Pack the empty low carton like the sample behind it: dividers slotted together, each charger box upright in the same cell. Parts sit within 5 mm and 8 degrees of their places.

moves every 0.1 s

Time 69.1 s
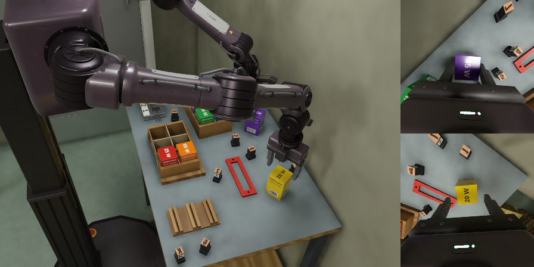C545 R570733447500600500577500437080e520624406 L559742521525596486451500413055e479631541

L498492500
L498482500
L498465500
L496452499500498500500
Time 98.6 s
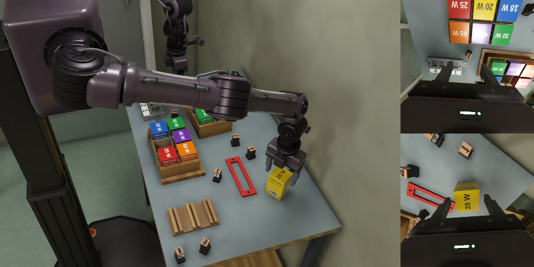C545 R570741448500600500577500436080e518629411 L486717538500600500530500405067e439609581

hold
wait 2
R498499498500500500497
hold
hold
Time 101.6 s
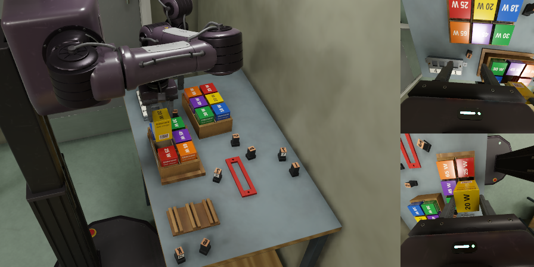C545 R474712484501600500405501469055e515614431 L486717538500600500530500405067e440609581

R500504498500500501500
R500507499e499499502
R499505499e499496503
R499501499e499498502
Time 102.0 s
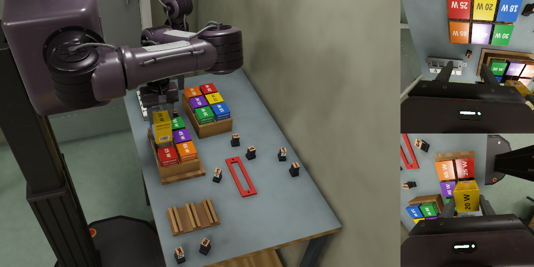C545 R474714484500600500405500470055e515613432 L486717538500600500530500405067e440609581

hold
hold
hold
hold
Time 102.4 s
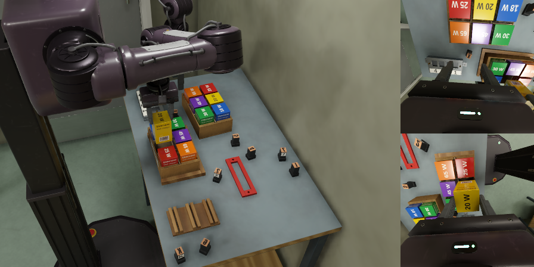C545 R474714484500600500405500470055e515613432 L486717538500600500530500405067e440609581

R500499499
hold
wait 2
R500502499
R500507499
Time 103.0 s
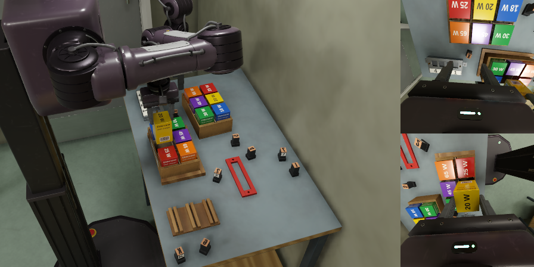C545 R474715484500600500405500470055e515614432 L486717538500600500530500405067e440609581

R499516499
R499524499501500499500
R499529499
R499530499
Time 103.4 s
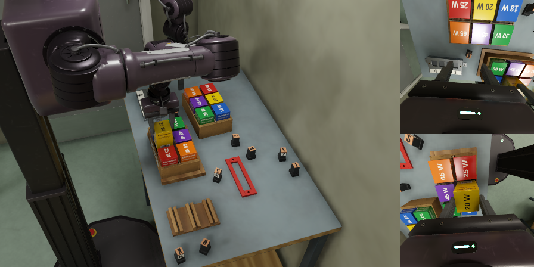C545 R474726484500600501405500470055e514620433 L486717538500600500530500405067e440609581

R499529498
R498527498
R498520498e495510505
R498512499
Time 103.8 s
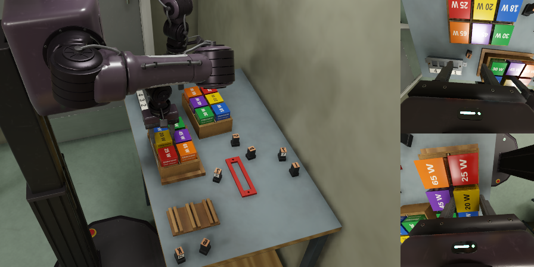C545 R474737484500600500405500470055e512627435 L486717538500600500530500405067e440609581

R499508499
R499507498
R500504499
R500502499
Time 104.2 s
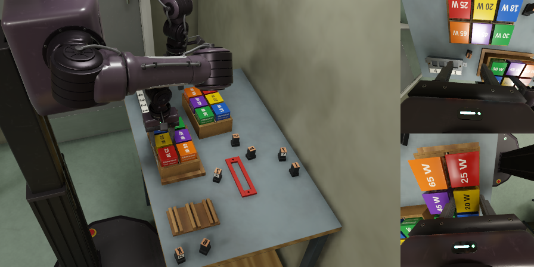C545 R474740484500600501405501470055e511629435 L486717538500600500530500405067e440609581

hold
hold
R499499499
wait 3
R499499499500500500504
hold
R499498499
R499494498
R500485497
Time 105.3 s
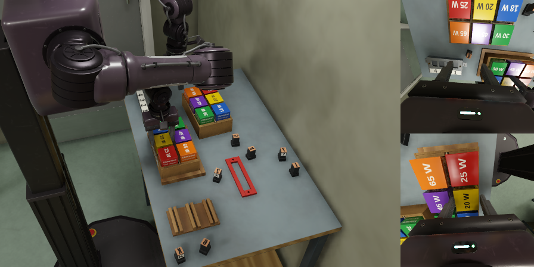C545 R474739484500600501405500470059e511628435 L486717538500600500530500405067e440609581

R501471495
R502460490500500500521
R504456480e513470480
R507459471e513469473
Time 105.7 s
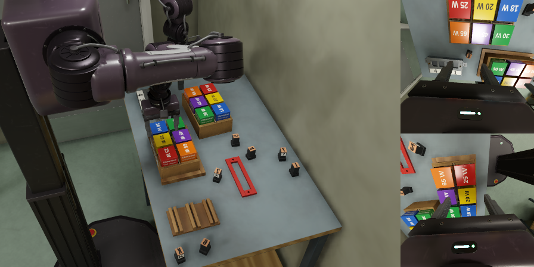C545 R476721478500600501405501470080e516618429 L486717538500600500530500405067e440609581

R509469466
R507481469
R504491480499500500500
R502498490
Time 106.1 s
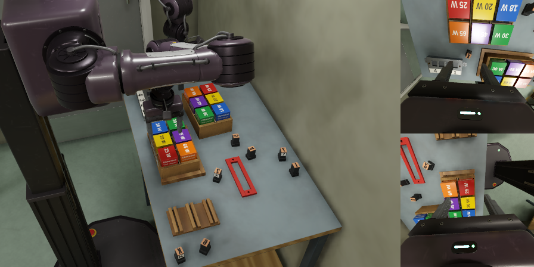C545 R479714468500600500405500470080e519611417 L486717537500600500530500405067e440609581

hold
R499500499
hold
hold
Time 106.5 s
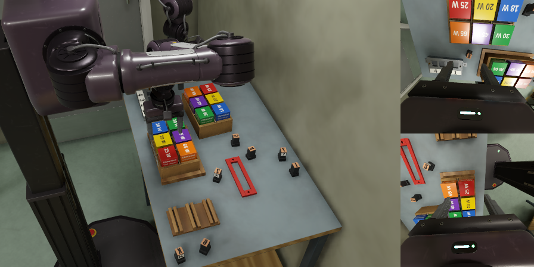C545 R479714468500600500405500470080e520611417 L486717538500600500530500405067e439609581

hold
hold
hold
hold
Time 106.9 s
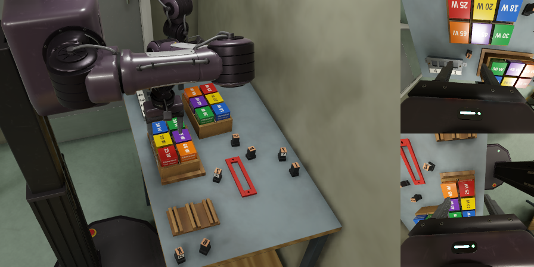C545 R479714467500600500405500470080e520611417 L486717538500600500530500405067e440609581

hold
hold
hold
hold
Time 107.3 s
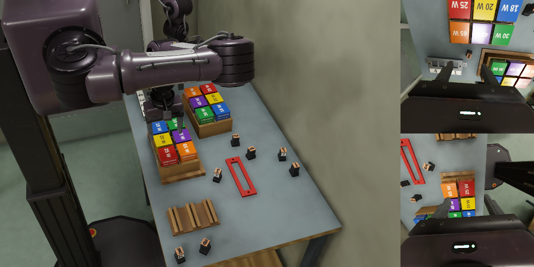C545 R479714467500600500405500470080e520611417 L486717538500600500530500405067e440609581

done
